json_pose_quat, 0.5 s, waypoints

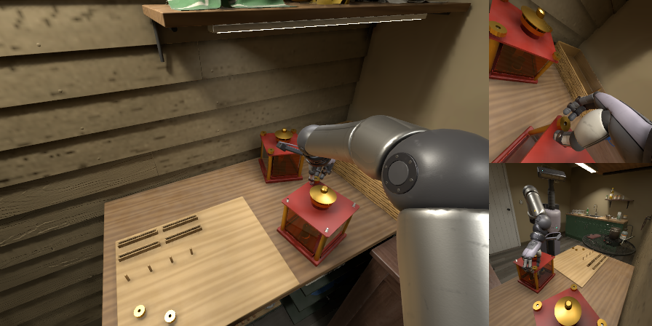R 626 -228 156, -1 0 -100, 69 -73 -1, 29, tips 13 18 104, 20 59 105, 4 59 105, -8 35 49. Base. Camera 137 -2 594, 79 -2 -61, -2 -100 0
{"arm": {"position": [0.626, -0.228, 0.156], "rotation": [0.001, -0.930, -0.369, 0.007], "gripper": 0.029, "thumb": [0.013, 0.018, 0.104], "index": [0.020, 0.059, 0.105], "middle": [0.004, 0.059, 0.105], "ring": [-0.008, 0.035, 0.049]}, "base": [0.000, 0.000, 0.000]}

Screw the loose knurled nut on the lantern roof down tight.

{"arm": {"position": [0.626, -0.226, 0.156], "rotation": [0.005, -0.603, -0.798, 0.004], "gripper": 0.027, "thumb": [0.013, 0.021, 0.104], "index": [0.020, 0.058, 0.105], "middle": [0.005, 0.058, 0.105], "ring": [-0.008, 0.034, 0.056]}}
